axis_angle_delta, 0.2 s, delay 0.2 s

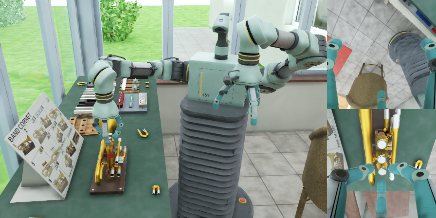R 583 -304 197, 0 1 -100, 11 99 1, 31, tips 0 -24 147, 20 12 147, -20 12 147. L 517 152 360, 0 0 -100, 0 -100 0, 142, tips 0 82 147, 71 -41 147, -71 -41 147. Base. Camera 1351 197 735, -85 -31 -43, -35 94 0

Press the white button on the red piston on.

right position: 0.1 0.9 0.6; gripper: 3.2; thumb: 0.0 0.0 0.0; index: 0.1 0.0 0.0; middle: -0.1 0.0 0.0
left position: 0.0 0.0 0.0; rotation: -0.90 0.44 -0.01 0.1
base: 0.0 0.0 0.0
